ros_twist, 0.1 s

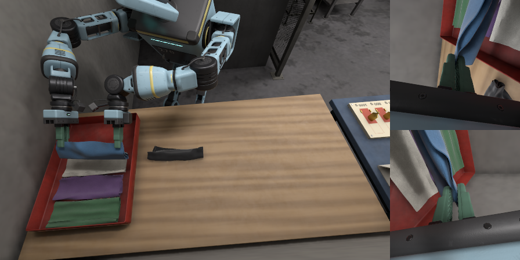R 790 -124 1007, 78 30 -54, 51 19 84, 10. L 717 71 1007, 79 29 -54, -50 -19 -84, 4. Base. Camera 873 459 1597, -46 -22 -86, -38 92 -4

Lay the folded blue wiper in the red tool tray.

right_twist: {linear: {x: 0.144, y: -0.078, z: -0.011}, angular: {x: 0.06, y: -0.06, z: 0.29}}
right_gripper: {position: 0.000}
left_twist: {linear: {x: 0.086, y: -0.101, z: -0.024}, angular: {x: -0.02, y: -0.06, z: 0.33}}
left_gripper: {position: 0.000}
cmd_vel: {linear: {x: 0.000, y: 0.000}, angular: {z: 0.00}}
